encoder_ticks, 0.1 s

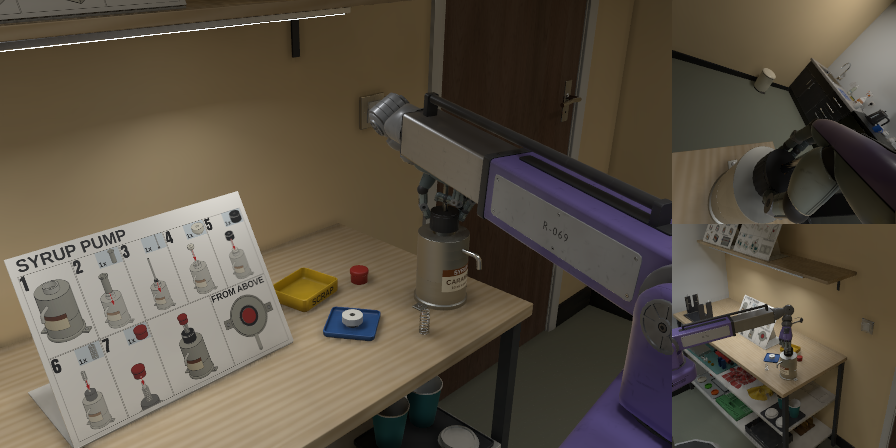R joints 23 94 221 -34 -110 112, 614 -356 191, 0 0 -100, -80 -60 0, 50, tips 16 14 122, 24 79 123, 6 80 123, -8 31 76, -17 32 67. Torso joints 707. Base. Camera -47 709 697, 61 -69 -39, -75 -66 -1
2313,3115,221,1663,793,3324,50,16,14,122,24,79,123,6,80,123,-8,31,76,-17,32,67,707,0,0,2048

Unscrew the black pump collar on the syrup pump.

2306,3119,171,1627,961,3076,35,19,51,110,22,57,120,6,58,117,-8,30,72,-16,31,63,707,0,0,2048
